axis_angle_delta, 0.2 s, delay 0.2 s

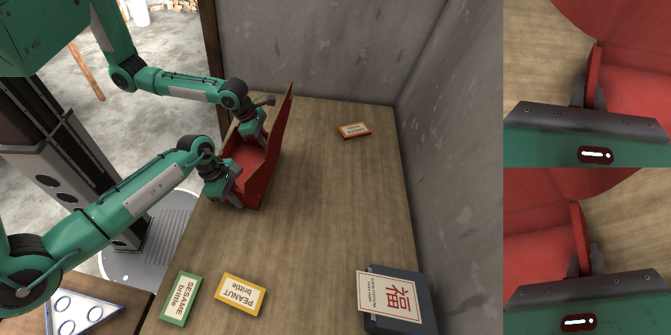R 455 -115 20, 46 -12 -88, -27 -96 -1, 12. L 525 108 24, 49 -12 -86, -25 -97 0, 10. Base. Camera 534 -483 633, -7 62 -78, 100 7 -3

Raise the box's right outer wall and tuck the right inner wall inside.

right position: 0.3 -0.1 -0.5; rotation: -0.36 -0.93 -0.05 2.7; gripper: 1.0
left position: -0.1 -0.2 -0.8; rotation: -0.22 -0.88 0.42 0.6; gripper: 1.0
base: 0.0 0.0 0.0
